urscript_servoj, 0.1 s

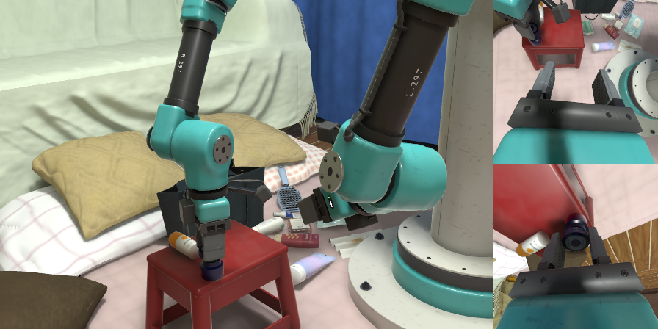R joints 17 112 40 136 -27 -142, 594 -131 266, 2 0 -100, 26 97 1, 41. L joints 16 102 68 57 43 16, 475 41 373, -6 -84 -53, -100 7 0, 63. Camera 987 608 726, -51 -79 -34, -83 56 -4
servoj([0.2896, 1.9593, 0.7044, 2.3718, -0.4791, -2.4844]) # right
rq_move(144) # right
servoj([0.2817, 1.7831, 1.1796, 1.0005, 0.7438, 0.2873]) # left
rq_move(84) # left

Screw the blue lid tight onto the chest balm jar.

servoj([0.2989, 1.9928, 0.6523, 2.3908, -0.4876, -2.5170]) # right
rq_move(170) # right
servoj([0.2816, 1.7835, 1.1789, 0.9999, 0.7440, 0.2882]) # left
